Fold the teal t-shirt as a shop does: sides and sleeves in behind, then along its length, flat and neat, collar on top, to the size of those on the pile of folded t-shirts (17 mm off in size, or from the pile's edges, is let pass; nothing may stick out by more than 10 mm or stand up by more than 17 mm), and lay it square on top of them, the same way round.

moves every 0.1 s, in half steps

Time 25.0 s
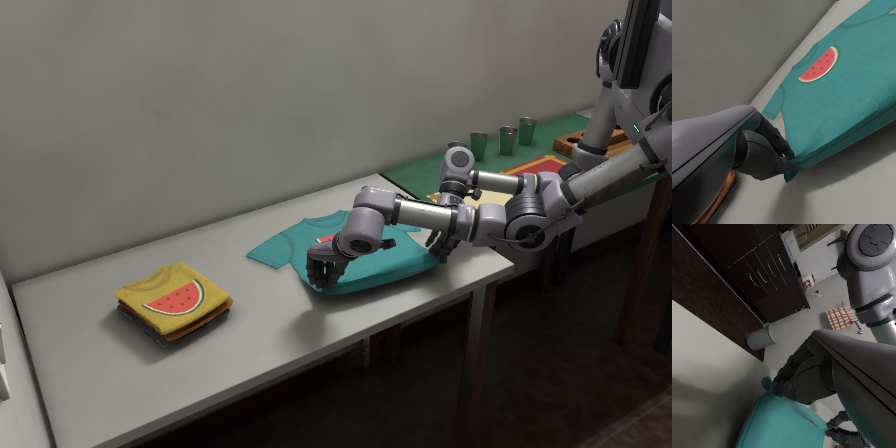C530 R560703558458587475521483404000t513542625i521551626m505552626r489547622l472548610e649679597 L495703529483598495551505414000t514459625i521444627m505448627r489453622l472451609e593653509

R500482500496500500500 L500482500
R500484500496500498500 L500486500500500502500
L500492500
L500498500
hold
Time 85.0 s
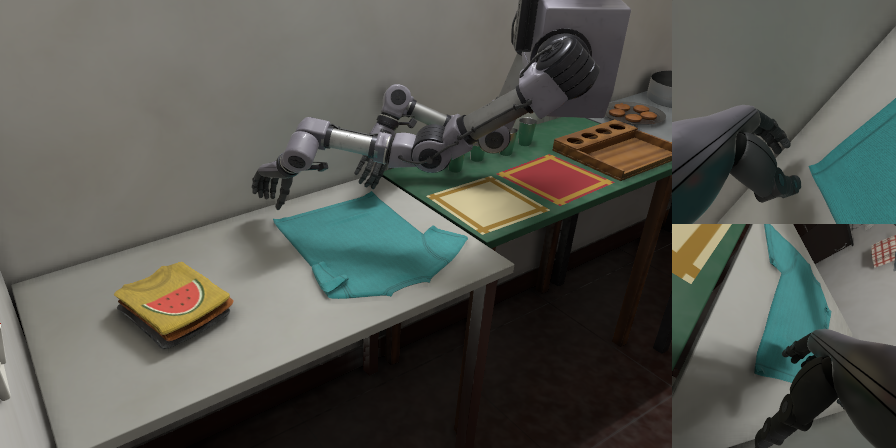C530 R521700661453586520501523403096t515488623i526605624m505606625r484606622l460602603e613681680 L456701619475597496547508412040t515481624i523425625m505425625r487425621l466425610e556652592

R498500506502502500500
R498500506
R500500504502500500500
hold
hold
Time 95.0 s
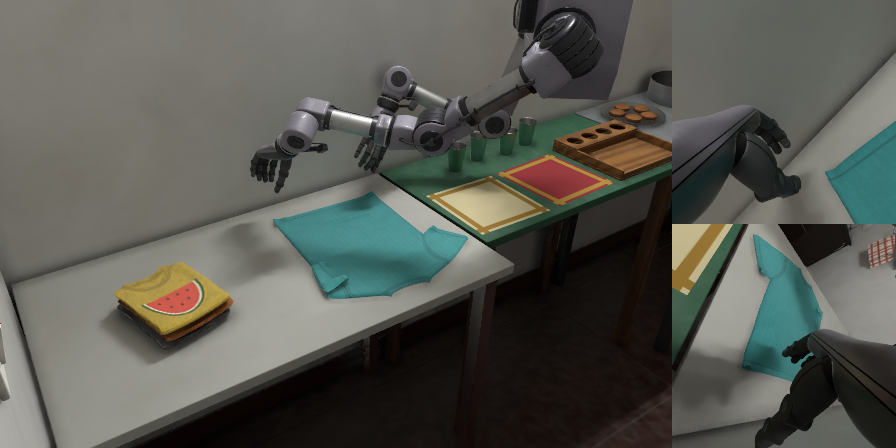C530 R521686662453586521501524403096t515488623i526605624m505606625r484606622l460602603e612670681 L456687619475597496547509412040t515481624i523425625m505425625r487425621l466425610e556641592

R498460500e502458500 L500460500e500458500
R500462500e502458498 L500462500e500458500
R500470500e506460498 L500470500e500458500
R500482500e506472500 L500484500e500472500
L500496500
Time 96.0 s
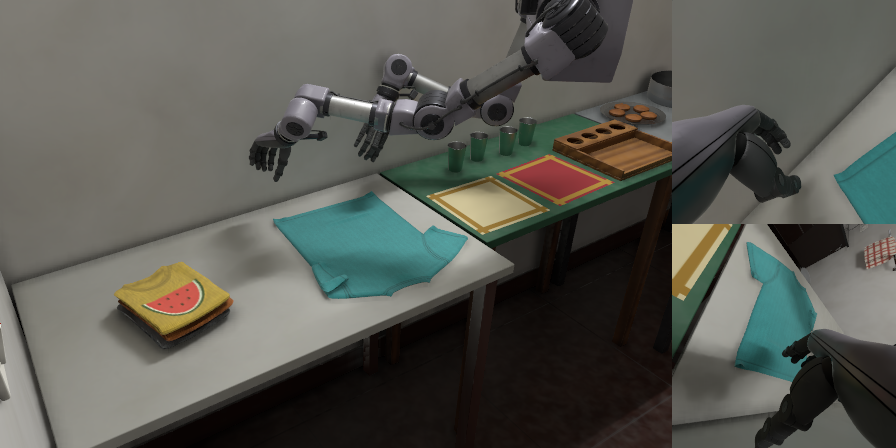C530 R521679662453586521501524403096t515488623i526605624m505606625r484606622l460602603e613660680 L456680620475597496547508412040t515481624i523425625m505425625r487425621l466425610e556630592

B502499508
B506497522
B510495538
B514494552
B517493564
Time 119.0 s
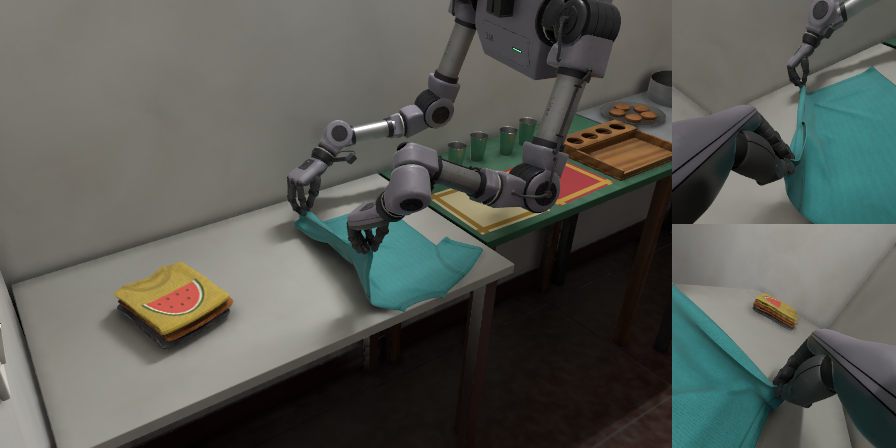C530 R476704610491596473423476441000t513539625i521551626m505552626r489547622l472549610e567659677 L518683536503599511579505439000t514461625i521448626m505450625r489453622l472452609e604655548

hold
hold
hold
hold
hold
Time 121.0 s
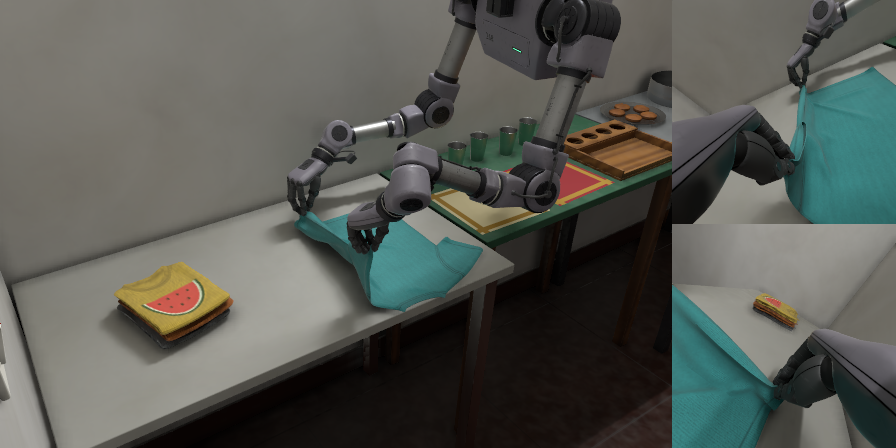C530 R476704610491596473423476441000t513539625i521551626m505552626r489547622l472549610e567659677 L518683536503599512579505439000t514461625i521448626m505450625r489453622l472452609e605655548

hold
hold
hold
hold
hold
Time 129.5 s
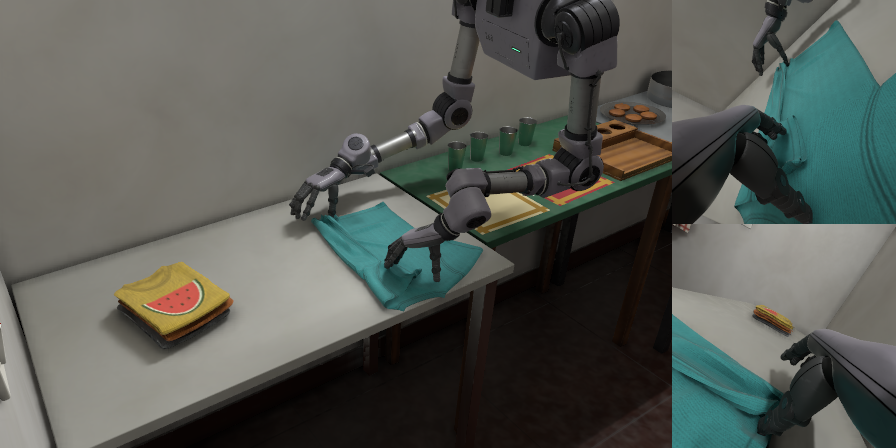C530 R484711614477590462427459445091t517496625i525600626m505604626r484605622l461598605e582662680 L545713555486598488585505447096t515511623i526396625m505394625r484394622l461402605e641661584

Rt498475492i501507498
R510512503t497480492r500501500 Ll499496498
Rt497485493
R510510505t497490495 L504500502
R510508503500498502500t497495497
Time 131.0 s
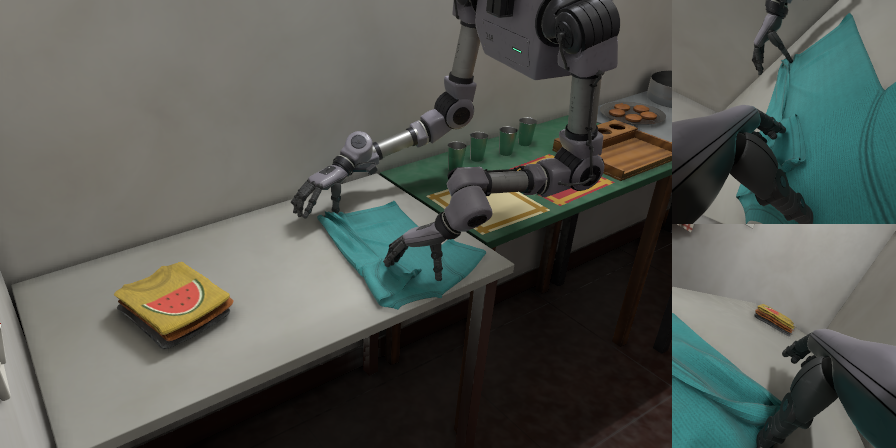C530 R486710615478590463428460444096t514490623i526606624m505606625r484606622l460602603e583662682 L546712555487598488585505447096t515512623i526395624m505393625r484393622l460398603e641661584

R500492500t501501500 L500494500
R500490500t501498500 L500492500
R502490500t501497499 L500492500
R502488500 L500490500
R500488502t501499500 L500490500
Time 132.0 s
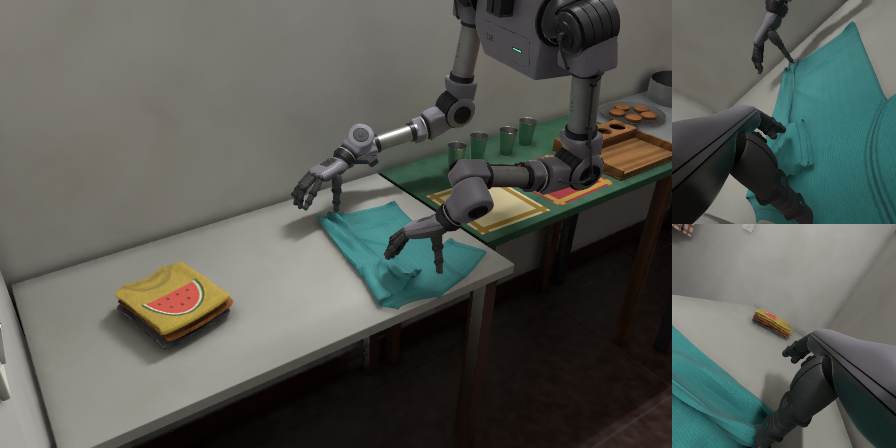C530 R487704615477590463428459444096t515488623i526606624m505606625r484606622l460602603e584662684 L546707555486598488585505447096t515512623i526395624m505393625r484393622l460398603e641661585

R500484502 L500486500
R502484502 L500486500
R502484502 L500486502
hold
hold
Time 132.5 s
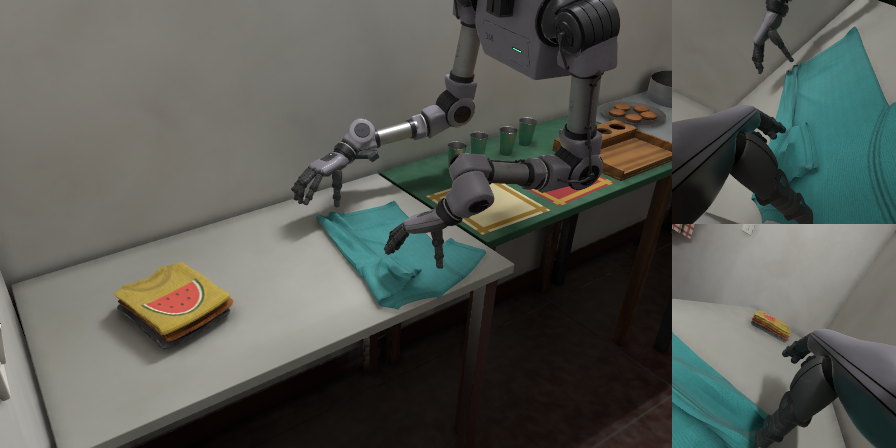C530 R487701616477590463428459444096t515488623i526606624m505606625r484606622l460602603e584662685 L546704555486598488585505447096t515512623i526395624m505393625r484393622l460398603e641661585

L500500498
hold
hold
L500502500
Re500492496 Le500492500
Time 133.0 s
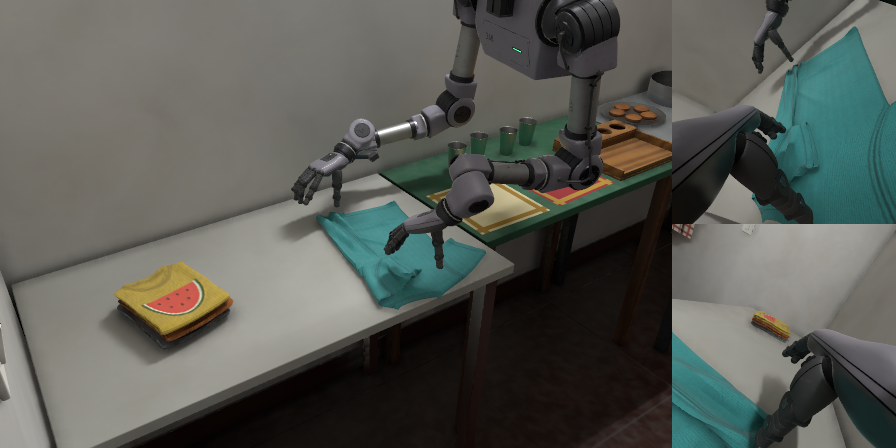C530 R487701616477590463428459444096t515488623i526606624m505606625r484606622l460602603e584662685 L546704555486598488585505447096t515512623i526395624m505393625r484393622l460398603e641661585

Re500484494 Le502484500
Re499478492 Le502476500
R500504498e499474490 Le502474498
Re499470488 Le502470498
Re499466488 L500502500e502464498
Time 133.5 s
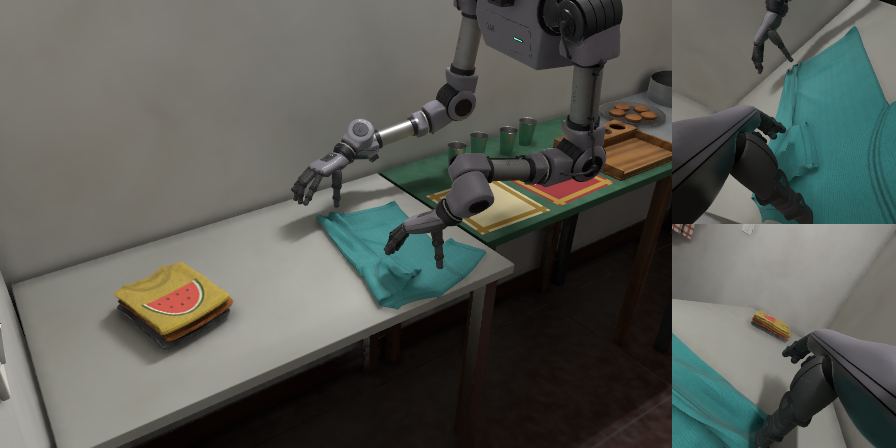C530 R487701615478590463428459444096t515488623i526606624m505606625r484606622l460602603e584656683 L546704555487598488585505447096t515512623i526395624m505393625r484393622l460398603e641655584

Re499462486 Le500462496
Re497460484 Le500460496
Re497458484 L500500500e498458496
Re495456482 Le498458496
Re493456482 Le496458496
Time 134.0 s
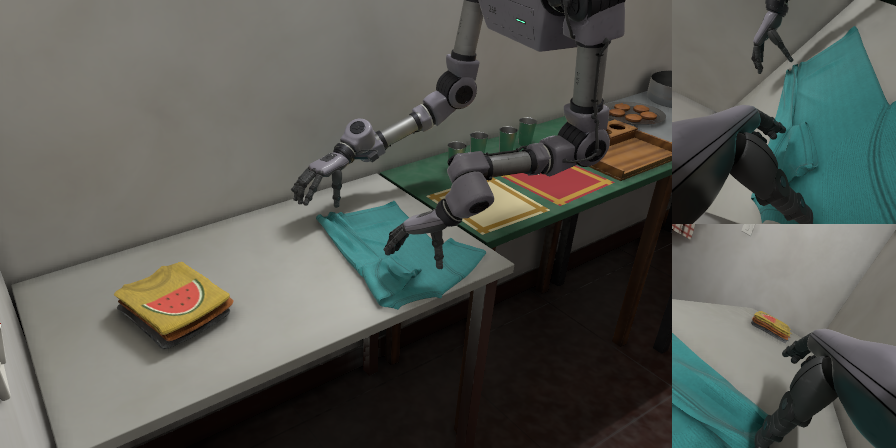C530 R487701615478590463428459444096t515488623i526606624m505606625r484606622l460602603e583646679 L546704555487598488585505447096t515512623i526395624m505393625r484393622l460398603e641645583

R500500500e493456480 Le496458494
Re491454481 Le494458494
Re489454479 Le494458494
Re487454479 Le492460495
Re487460481 L500498500e492464495
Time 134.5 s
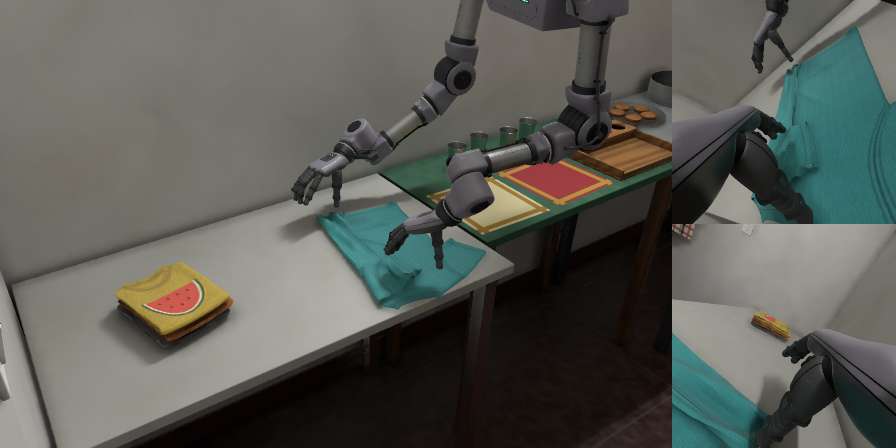C530 R487701615478590463428459444096t515488623i526606624m505606625r484606622l460602603e580634674 L546704555487598488585505447096t515512623i526395624m505393625r484393622l460398603e639634582

R500498500e489468485 Le494470496
Re491474489 Le494478496
Re491480491 L500498500e496482496
Le496488498
hold
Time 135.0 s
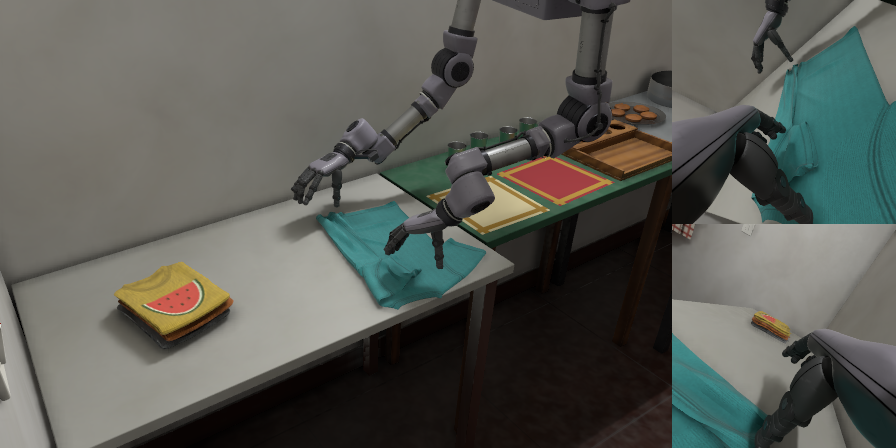C530 R487700615477590463428459444096t515488623i526606624m505606625r484606622l460602603e577628671 L546704555486598488585505447096t515512623i526395624m505393625r484393622l460398603e638628581

hold
hold
hold
R500500502502500498500t500502501i500498501m500497500r500497500l500498501 L498500500500498500500t500493502i500502501m500503500r500503500l500502501
R500502502504502496500t500505501i499494501m500494500r501494500l501496502 L494500502502496498500t500489501i499506501m500506500r501506500l501504502
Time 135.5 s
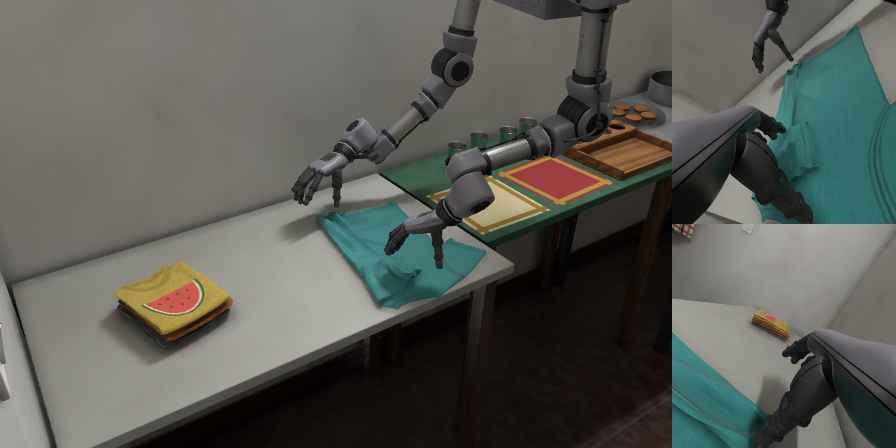C530 R487701616478591464427460444096t515489623i526604625m505605625r484605622l460601603e577627671 L546704555487598488585505448096t515509624i526396625m505395625r484395622l461399604e638628581

R500502502504502496500t500509501i499491501m500491500r501491500l501494503 L492502503502494498500t500487501i499509501m500509500r501509500l501506503
R502502500504502496500t500510500i499490500m500490500r501490500l502493503 L492502501502492498500t500488500i499510500m500510500r501510500l501507503
R502504500506502496500t500511500i499491500m500489500r501490500 L494502500502492498500t500489500i499509500m500511500r501511500
R502504502506502494500t500510500i499490500m500489500r501490500l501496502 L492502503502492498500t500489500i499510500m500511500r501511500l501506502
R500502502506500494500t499511500i499490500m500489500r501490500l501495502 L490502503502492498500t500489500i499510500m500511500r501511500l501506503
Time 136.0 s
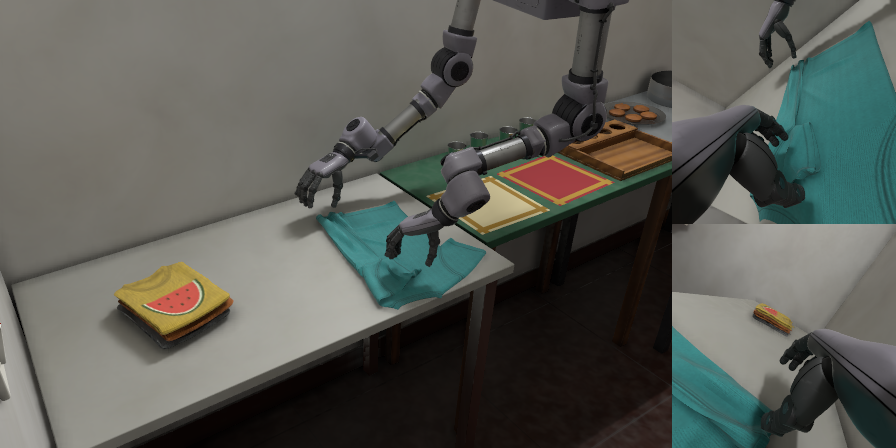C530 R487702616482593468424466444068t515505624i524588626m505588625r485589622l462593607e577628672 L544705556490599489589504454063t515490624i524412626m505412625r486412622l463408608e635628582

R500502502508500493500t499511500i499489500m500489500r501489500l502492502 L490502503502492498500t500489500i499511500m500511500r501510500l502509502
R502504502508502493500t500511500i499489500m500489500r501489500l502490502 L490502503502492498500t500489500i499510500m500511500r501510500l502510501
R502504502508502493500t500511500i499489500m500489500r501489500l502490501 L490502503502490498500t500491500i499511500m500511500r501511500l502510500
R502504502505502492500t500510500i499489500m500489500r501489500l502490500 L490504503502490498500t500491500i499511500m500511500r501511500l502509500
R500504502507502491500t500509500i499489500m500489500r501489500l502490500 L490504503502490498500t500491500i499511500m500511500r501511500l502510500
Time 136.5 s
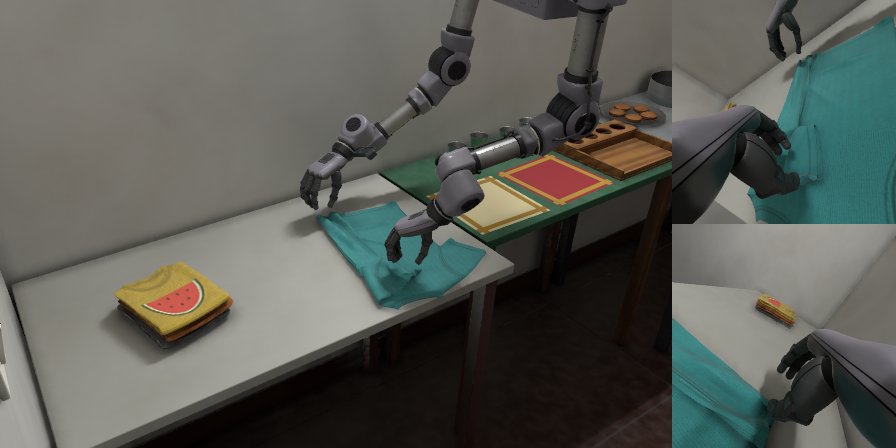C530 R488703617487596475422475443034t515521624i523571626m505571625r487571622l466577610e576627674 L541705556492599490592503462031t515475625i523429626m505429625r487429622l466424609e633628584

R502504502507502491500t500509500i499489500m500489500r501489500l502490500 L488504501502490496500t500492500i499506500m500510500r501510500l502510500
R502504502508502493500t500510500i499494500m500493500r501494500l502490500 L488502503502490496500t500497500i499506500m500505500r500505500l502511500
R502504502508502493500t500509500i499494500m500495500r501494500l502490500 L488502503504490498500t500498499i500504499m500501500r500504500l501505500
R502506502507502491500t500503499i500496499l502491500 L490504503504490498500t501486495i499510497m500503498l501504500
R500504502507502491500t502514495i499489497m500494498 L490504501502490498500t500501500i500502500m500501500
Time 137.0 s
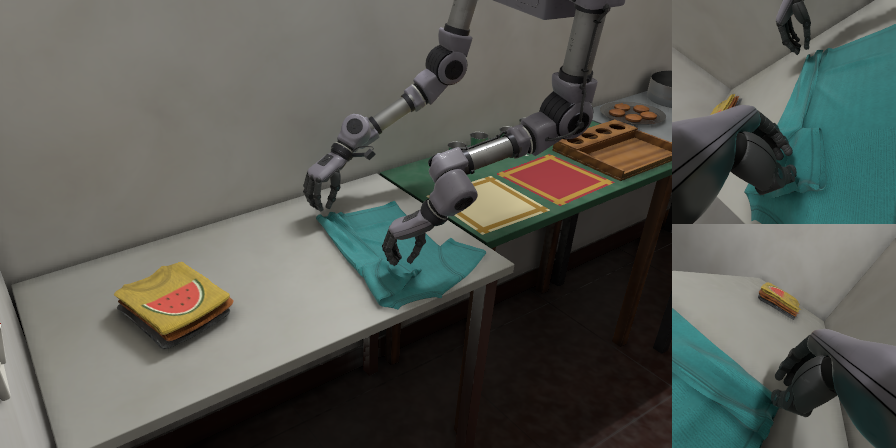C530 R489704617494598482419484443012t515533624i522560625m505561625r488561622l469562610e574627676 L539706557496600493596501470009t515463622i522441624m505437624r488437622l468435609e629628585

R500504502507502491500t500501500i500499500m500498500l500498500 L488502503502490498500t501493498i500505499m500503499
R500504502507502491500t500505499i500497499m500499499 L488502503502490498500t501487496i499507498m500505499l500501500
R502504502508502493500t501514495i499493497m500496498 L490502503502492496500t500504501i500497500m500500501
R502504502508502493500t500497502i500503501m500501501 L490502503502492496500
R502504502508502493500t500501500i500501500m500500501 L490504501502492498500
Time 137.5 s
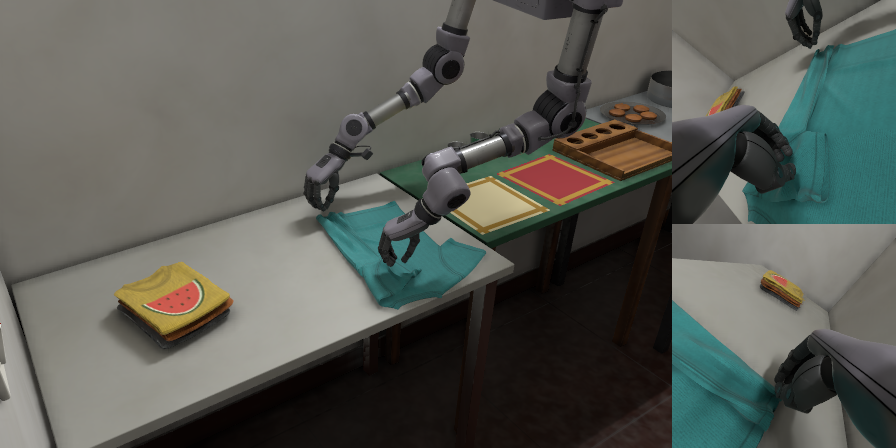C530 R489706618500599489417493444001t516541623i521556624m505557624r488560622l469561610e572627676 L536707558499600494598499478013t516467623i522439625m505438626r488437622l468436609e626628587

R502504500506502494500t499491503i500505502m500503502l500499500 L492504501502492498500t499504501i500498501m500499500
R500504500506502494500 L492502501502492498500
R500504502506502494500 L490502503502492498500
R500502502506502496500i500501500 L490502503502492498500
R502502502506500496500 L492502503502494498500
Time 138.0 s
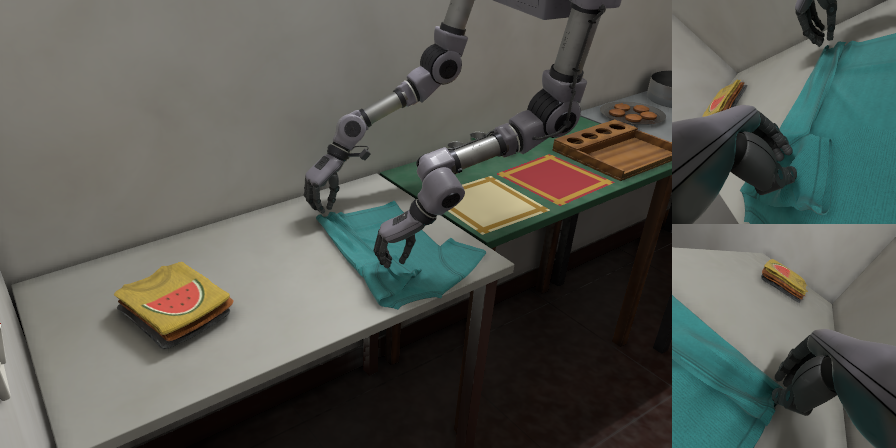C530 R490706619504600494416500446010t514534624i522559625m505559626r488560622l469560610e570626675 L534708558502600496599498485016t515468624i522438625m505438625r488437622l468436609e623628587

R502502500504500496500 L496502502502494498500
hold
hold
hold
hold
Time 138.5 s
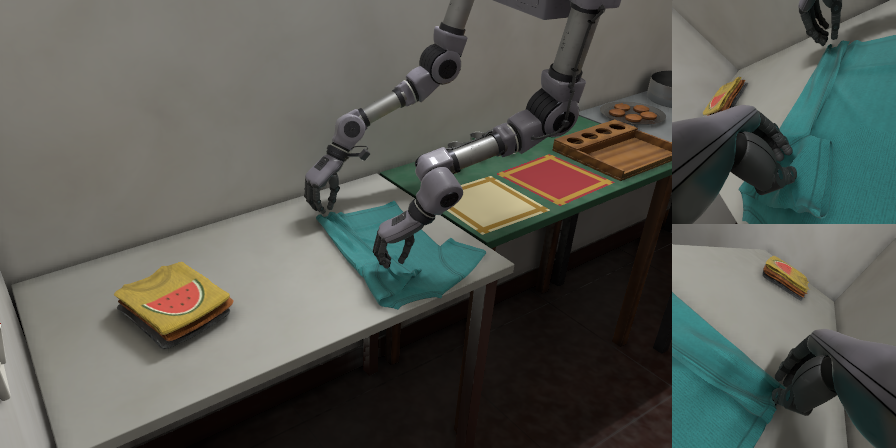C530 R490707619506600495416502445010t514534624i522559625m505559626r488560622l469560610e569626675 L533708558502600497599497487016t515468624i522438625m505438625r488437622l468436609e622628588

R500506498 L500504500
R502512498 L500510500
R504514496 L500512498
R504516496 L500514498
R502518494 L500516500
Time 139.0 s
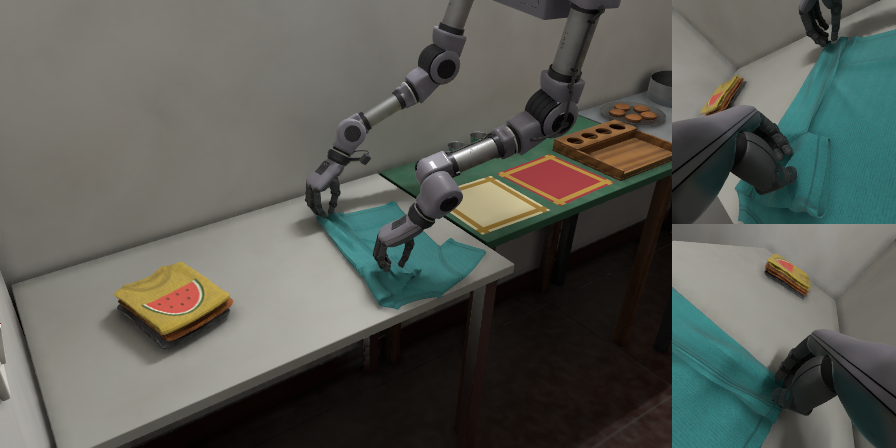C530 R491710618506600495416502445010t514534624i522559625m505559626r488560622l469560610e568626673 L533711558503600497599497487016t515468624i522438625m505438625r488437622l468436609e621628587

R502518494 L500516500
R502518494 L500514500
R504520496 L500514500
R504516496 L500514502
R502512498 L500510500
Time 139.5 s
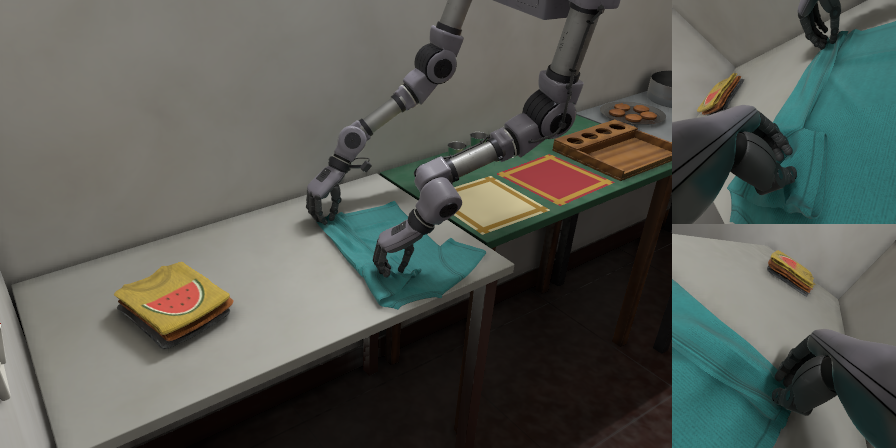C530 R491714617506600495416502445010t514534624i522559625m505559626r488560622l469560610e566625671 L533715558502600497599497487016t515468624i522438625m505438625r488437622l468436609e620628586

R502508498 L500506500
hold
hold
Rt501500500
Rt499492500
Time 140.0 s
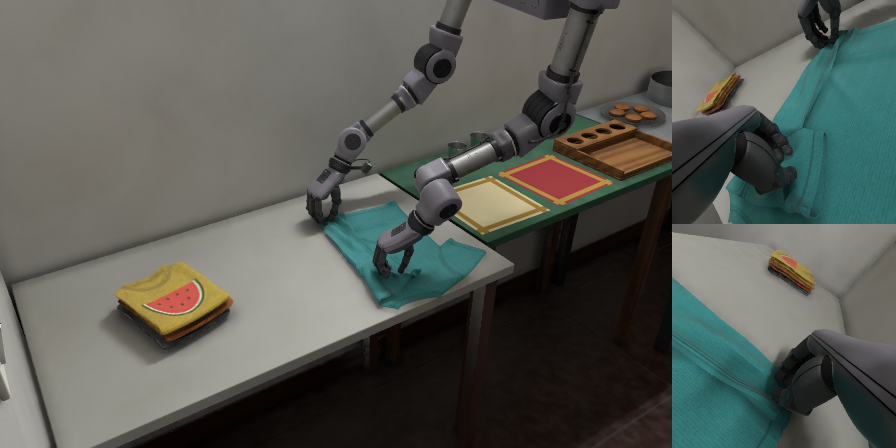C530 R491715617506600495416502445010t515534624i522559625m505559625r488560622l469560610e565625671 L533715558502600497599497487016t515468624i522438625m505438625r488437622l468436609e619628585

Rt497476500
Rt495466500
Rt496475501
Rt498485500
Rt498489499
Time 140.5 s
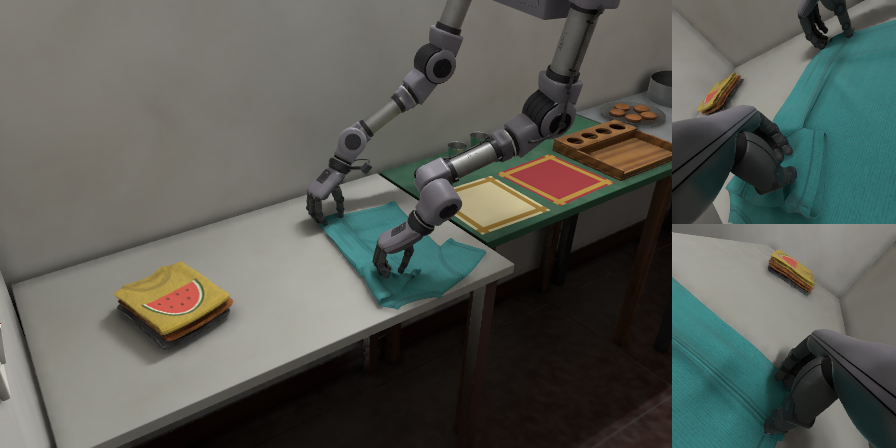C530 R491715617506600495416502445043t510501625i522559625m505559625r488560622l469560610e565625671 L533715558502600497599497487016t515468624i522438625m505438625r488437622l468436609e619628585

Rt498489498
Rt499492498
hold
Li500499500
hold
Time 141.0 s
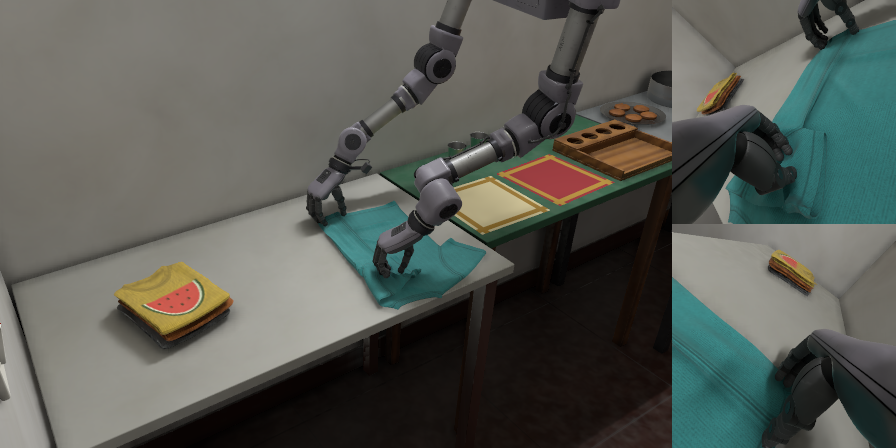C530 R491715617506600495416502445052t508491623i522559625m505559625r488560622l469560610e565625671 L533715558502600497599497487016t515468624i522438625m505438625r488437622l468436609e619628585

hold
Lt497518500
Lt495532500
Lt496528501
Lt498517500
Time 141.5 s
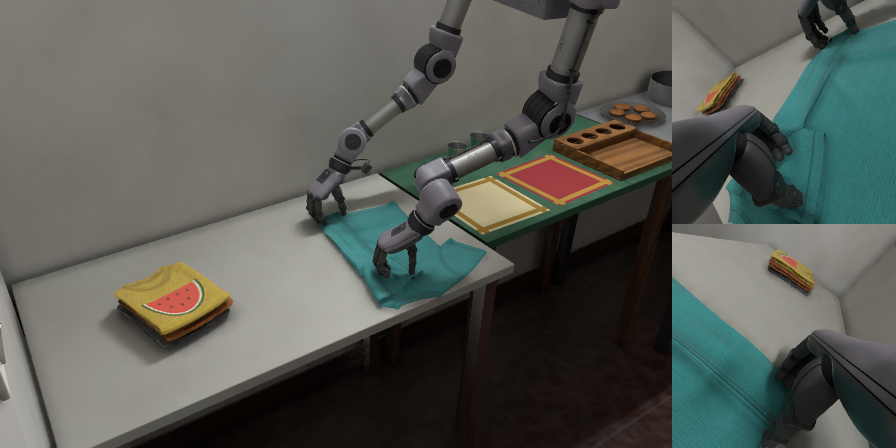C530 R491715617506600495416502445053t508491623i522559625m505559625r488560622l469560610e565625671 L533715558502600497599497487045t510497625i522437625m505438625r488437622l468436609e619628585

Lt498512499
Lt498511498
hold
hold
hold
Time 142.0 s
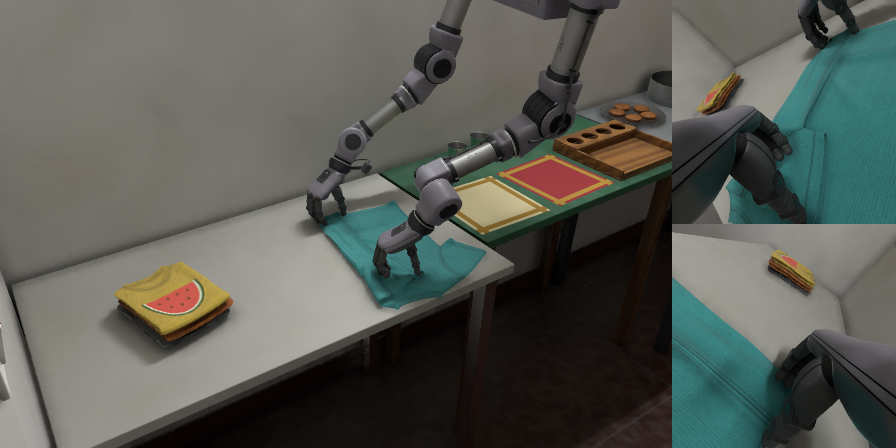C530 R491715617506600495416502445053t508491623i522559625m505559625r488560622l469560610e565625671 L533715558502600497599497487057t508509623i522437625m505438625r488437622l468436609e619628585

L502498500500500504500t500501500
L504496500501500508500
L508496497501500510500
L510498497501500510500
L512498495501500508500
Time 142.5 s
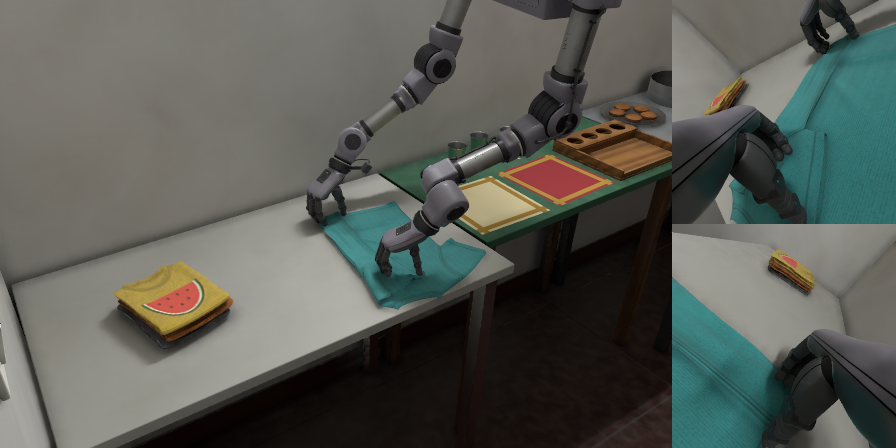C530 R491715617506600495416502445053t508491623i522559625m505559625r488560622l469560610e565625671 L534714558495600497599504487058t508510623i522437625m505438625r488437622l468436609e623628585

L514500495500500506500
L518500495
L522500493
L524498492
L522494493
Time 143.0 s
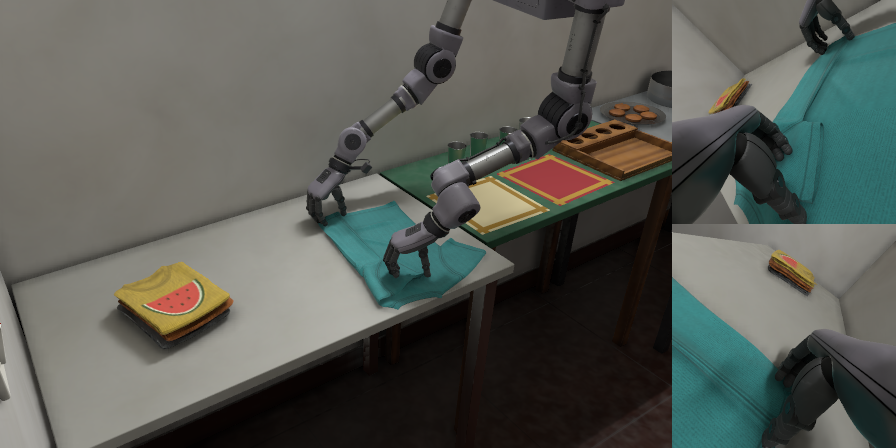C530 R491715617506600495416502445053t508491623i522559625m505559625r488560622l469560610e565625671 L539714556494600497599506487058t508510623i522437625m505438625r488437622l468436609e628628584

L518490495
L514484495
L512482495
L510482495
L508484497
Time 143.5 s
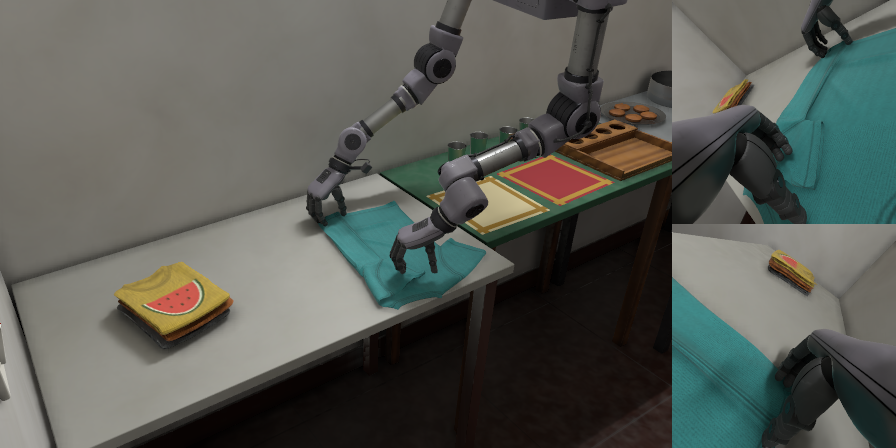C530 R491715617506600495416502445053t508491623i522559625m505559625r488560622l469560610e565625671 L543710555494600497599506487058t508510623i522437625m505438625r488437622l468436609e633628585

L506484498
L504484498
L502486500
hold
hold
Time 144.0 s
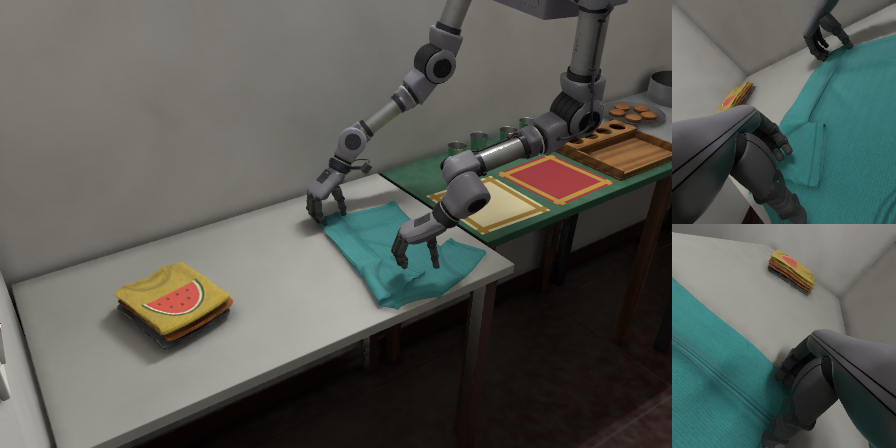C530 R491715617506600495416502445053t508491623i522559625m505559625r488560622l469560610e565625671 L543707555494600497599506487058t508510623i522437625m505438625r488437622l468436609e635628586

L500500500
hold
R500500500t507504501i501509500m500509500r499508500l498509500 L502498500t507496501i500495500m500495500r499494500l499495500
R500490500t507507501 L510496505t507493501
R500480500t505510501 L519492513t505490501
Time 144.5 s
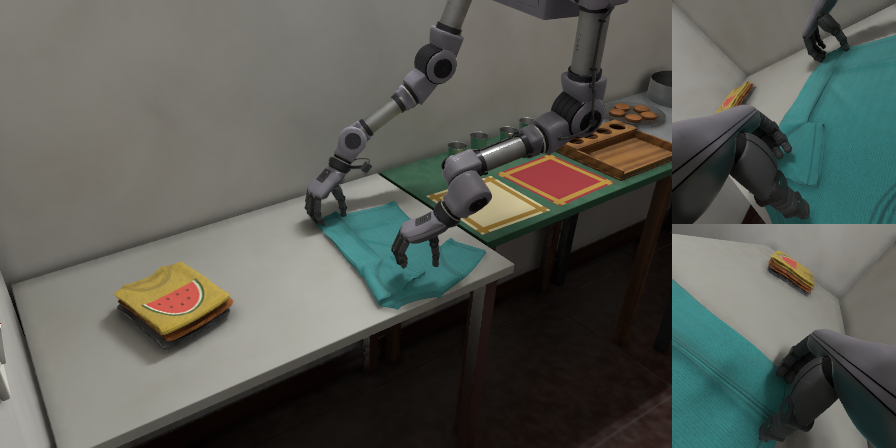C530 R491714616506600495416502445055t514497624i522567625m505566625r487567622l468568610e566625671 L545706556494600497599506487057t514505624i522433625m505433625r487432622l468432609e636628586

R504470502t501511500i500502500 L525492518t501490500m500498500r500499500
R506466504t500511500 L527492518t500489500
R513470509t500511500 L531494518502498500500t500489500
R521478513t500511500 L533498518504498500500t500489500
R529482516t500511500 L533500518506496500500t500489500
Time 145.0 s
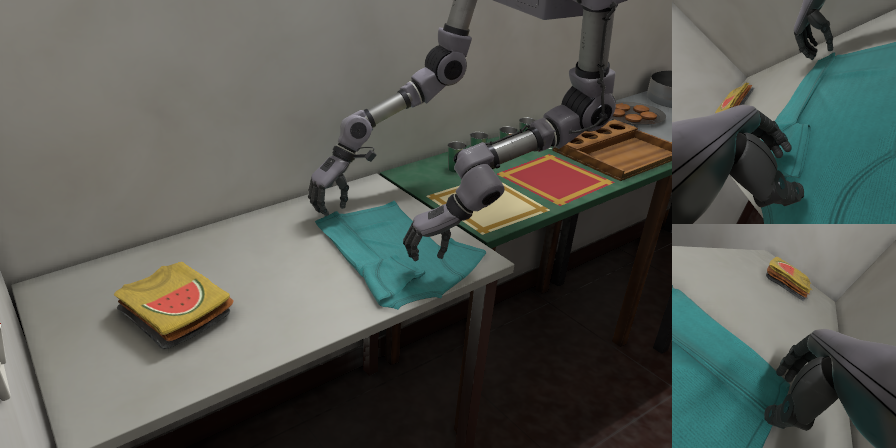C530 R495707619506600495416502445039t515514624i522568625m505568625r487568622l467569610e573627675 L552705560494600499599506488041t515488624i522432625m505432625r487432622l467431609e643626591

R531482518t500511500 L533500516508494499500t500489500
R535486520t500507500 L535500516508494501500
R539492521500502500500t500506500 L537502516508494501500t500494500
R543496519496504500500t501506499i500497499m500499499 L539502513508494499500t500494500
R545498517494504500500t502520495i499490497m500495498 L539500513510492499500i500502500m500501500
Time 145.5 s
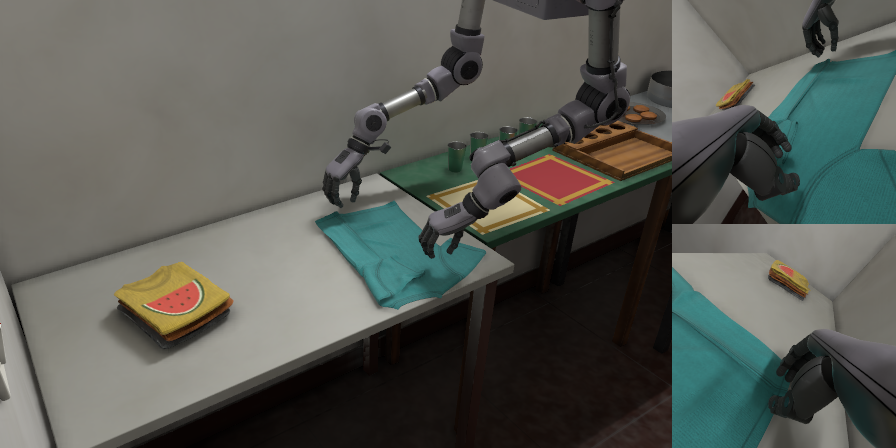C530 R505704624505600493415501447026t515526624i522566625m505567625r487568622l467569610e585629680 L562705565493600506600507495029t515476624i522432625m505432625r487432622l467431609e651623593

R547500517496504500500t500502500i500501500m500501500 L539500513510492499500t501488498i500506499m500503499
R549500515496504500500t500506499i500498500m500499500 L539500511508494499500t500499500i500501500m500501500
R551500515494504502500t499491502i501506502m500503501 L539502511508494499500i500498500m500499500
R553500515494504502500 L539502513508494499500
R553500515494504502500 L539502515508494499500
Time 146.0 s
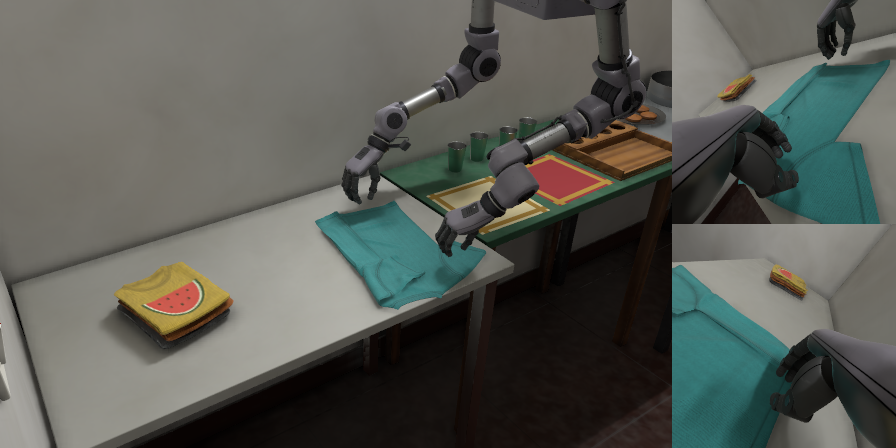C530 R518704627503599489413497450025t515527624i522567625m505568625r487568622l467569610e599628685 L572705568493599513600507501026t515474624i522433625m505432625r487432622l467431609e660620594

R551500515494504500500t500498501 L539500515508494501500
R551500517496504500500 L539500515506494502500
R547500517496504500500 L539504515506496500500
R545504519496504500500 L535508518
R541508519 L533512516
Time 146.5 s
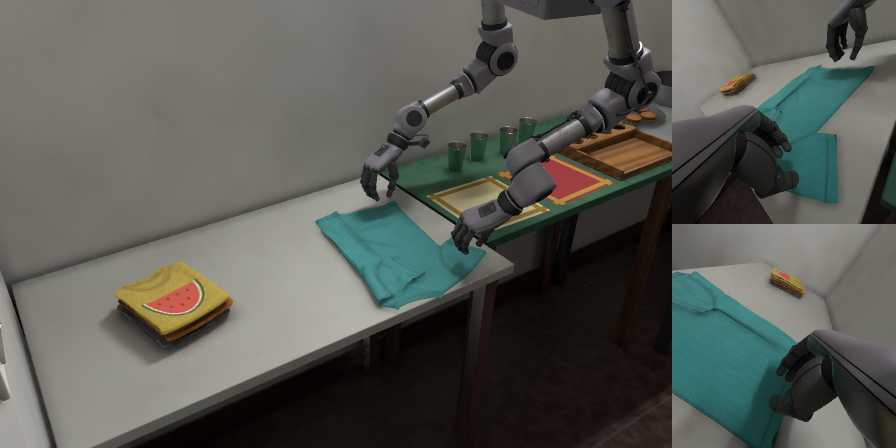C530 R530704632502599485412495453027t515526625i522568625m505568625r487568622l467569610e611626690 L581706573492598517600507505027t515474624i522432625m505432625r487432622l467431609e668616596

R539514517 L531514518
R537518518 L531516516
R533518516 L529516514
R527516514 L525514512
R515510509
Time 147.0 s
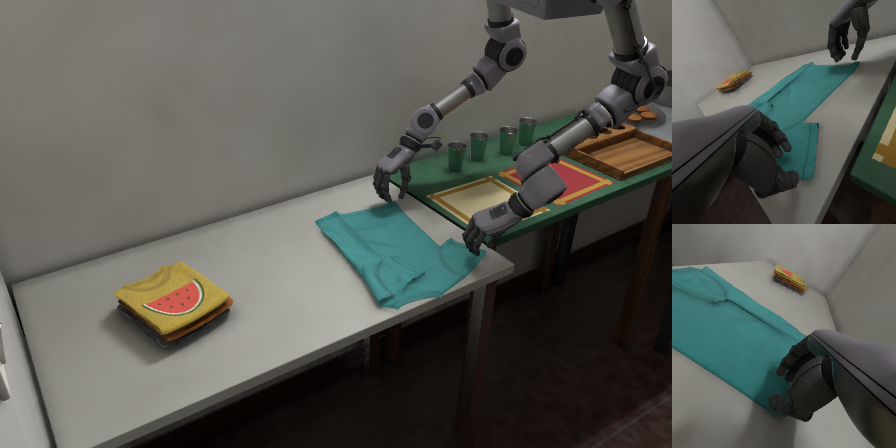C530 R539708636502599485412495453027t515526625i522568625m505568625r487568622l467569610e618624693 L589709576492598517600507505027t515474624i522432625m505432625r487432622l467431609e671613597

R506504504 L504502502
L498500500
hold
hold
R500504500 L500504500
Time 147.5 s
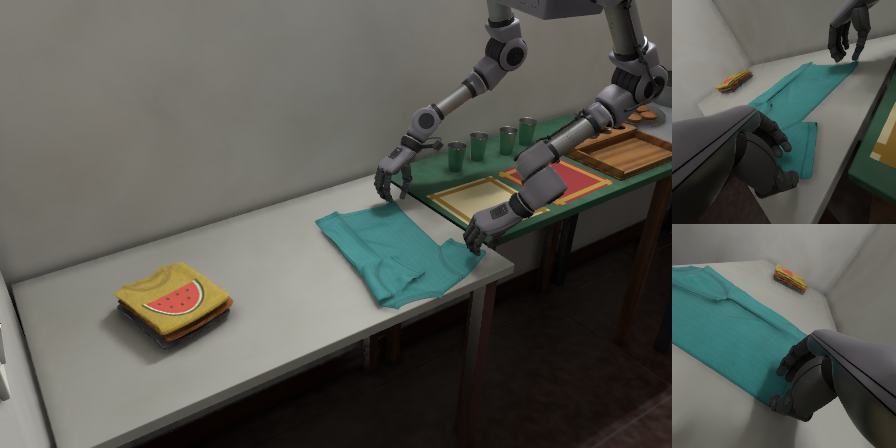C530 R539708636502599485412495453027t515526625i522568625m505568625r487568622l467569610e618623693 L589710577492598517600507505027t515474624i522432625m505432625r487432622l467431609e671613598

R500510500 L500508500
R500514500 L500512500
R502516500 L500512500
R502518500 L500514502
R502520500 L500514502
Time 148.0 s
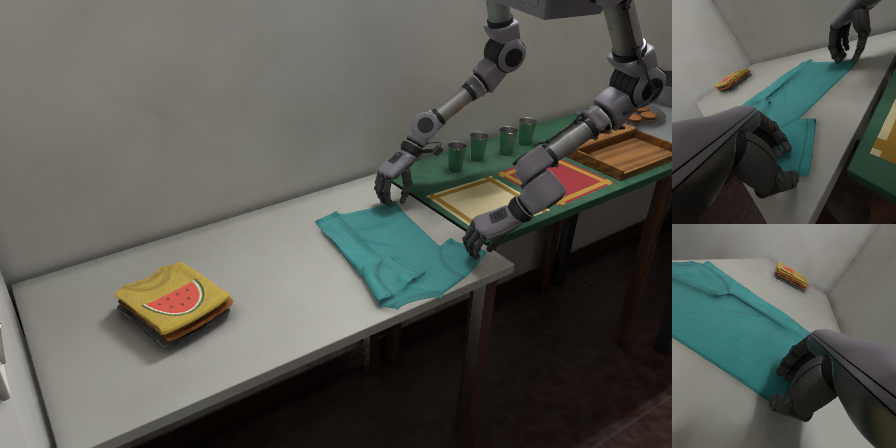C530 R539712636502599485412495453027t515526625i522568625m505568625r487568622l467569610e617624692 L589713577492598517600507505027t515474624i522432625m505432625r487432622l467431609e670614597

R502518500 L500516502
R500516500 L500514500
R502516502 L500512500
R502512502 L500508500
L500506502
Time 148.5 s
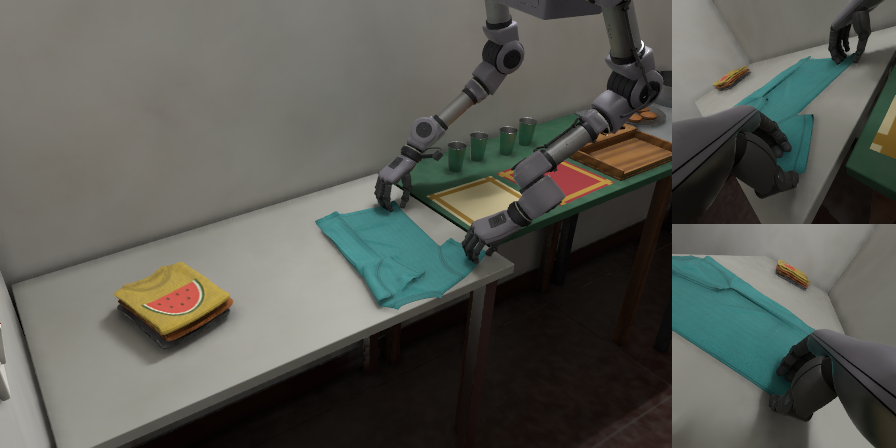C530 R539716636502599485412495454027t515526625i522568625m505568625r487568622l467569610e616625690 L589716577492598517600507505027t515474624i522432625m505432625r487432622l467431609e669615596

R502504500
Rm500500501
Rr500500499
Rt500502500i500498500m500499501r500497500l500498500 Lt500498500i500501500m500501500r500502500l500502500
R500504500t500506500i500495500m500496500r500495500l501494500 L500502500t500495500i500504500m500505500r500505500l501505500
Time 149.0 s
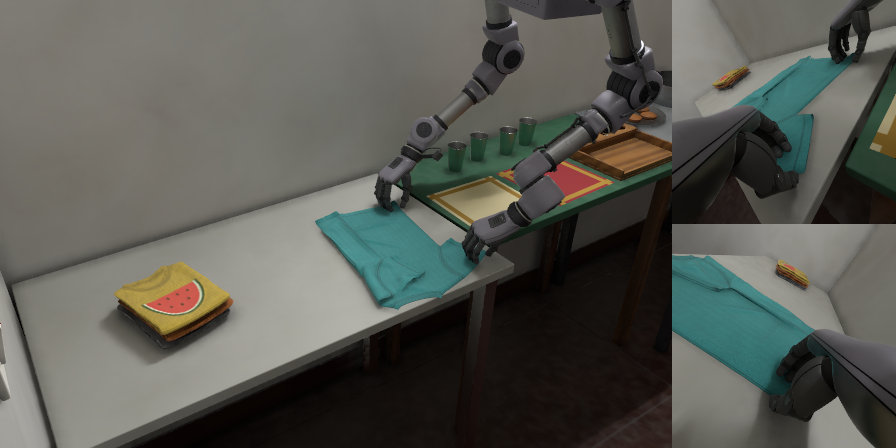C530 R539716636502599485412495454025t515526625i522567625m505567625r487567622l467568610e615625690 L589716577492598517600507505026t515474624i522433625m505433625r487433622l468432609e669615596

Ri499495500m500495500
R498504498t500506500i499494500m500495500r500495500l501494500 L496502500t500495500i500504500m500505500r500505500l501505500
R498504498t500506500i499494500m500496501r500495500l501494500 L496502500t500496500i500504500m500505500r500505500l501505500
R498504498t500505500i499494500m500496501r500495500l501494500 L496502500t500496500i500504500r500505500l501505500
R498504498t500506500i499494500m500496501r500495500l501493500 L496502502t500496500i500505500m500504500r500505500l501505500
